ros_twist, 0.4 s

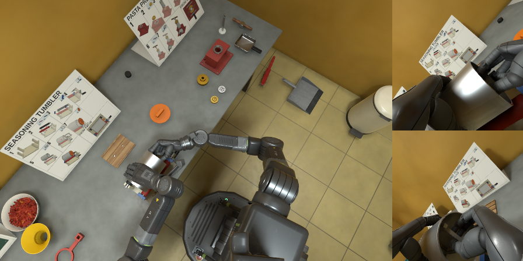R 468 -141 136, 13 99 0, 99 -13 0, 11, tips 13 33 124, 21 59 126, 4 59 125, -10 43 56, -22 42 51. L 476 -69 137, 24 17 -95, -97 13 -22, 96, tips 15 12 123, 21 -106 123, 4 -103 126, -12 -103 122, -28 -105 101. Base. Camera 214 -53 1225, 14 -25 -96, -89 -46 -1

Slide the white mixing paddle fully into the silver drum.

right_twist: {linear: {x: 0.000, y: 0.000, z: 0.000}, angular: {x: 0.00, y: 0.00, z: 0.00}}
right_gripper: {position: 0.011}
right_thumb: {thumb_x: 0.000, thumb_y: 0.000, thumb_z: 0.000}
right_index: {index_x: 0.000, index_y: 0.000, index_z: 0.000}
right_middle: {middle_x: 0.000, middle_y: 0.000, middle_z: 0.000}
right_ring: {ring_x: 0.000, ring_y: 0.000, ring_z: 0.000}
right_little: {little_x: 0.000, little_y: 0.000, little_z: 0.000}
left_twist: {linear: {x: -0.002, y: 0.001, z: 0.000}, angular: {x: -0.02, y: -0.14, z: -0.02}}
left_gripper: {position: 0.087}
left_thumb: {thumb_x: 0.000, thumb_y: 0.000, thumb_z: 0.000}
left_index: {index_x: 0.000, index_y: 0.000, index_z: 0.000}
left_middle: {middle_x: 0.000, middle_y: 0.000, middle_z: 0.000}
left_ring: {ring_x: 0.000, ring_y: 0.000, ring_z: 0.000}
left_little: {little_x: 0.000, little_y: 0.000, little_z: 0.000}
cmd_vel: {linear: {x: 0.000, y: 0.000}, angular: {z: 0.000}}
